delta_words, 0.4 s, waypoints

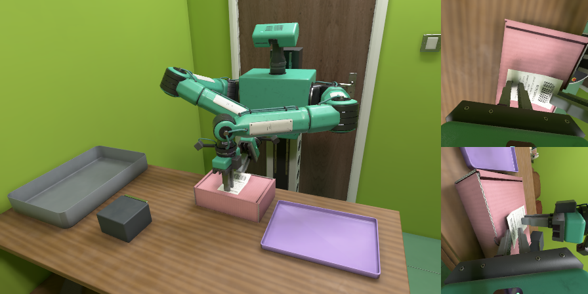R 35 525 889, -40 50 -76, -24 -87 -44, 15. L -9 532 811, 1 100 0, 47 0 88, 14. Base. Camera 621, -3 43 90, 100 7 0

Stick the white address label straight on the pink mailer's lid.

R right 8 up 18 away 29 tipaway 1 open 1 L right 10 up 7 away 18 tipaway 0 B500500500
